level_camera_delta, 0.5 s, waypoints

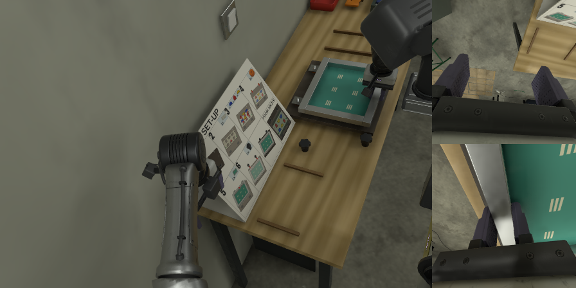R 358 984 964, -1 100 1, -89 -1 46, 25. L -167 700 436, 0 100 0, 47 0 88, 94. Base. Camera 1041, -15 75 64, 98 20 0

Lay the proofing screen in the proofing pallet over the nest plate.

R500501500499500499521 L500500500 B500500500
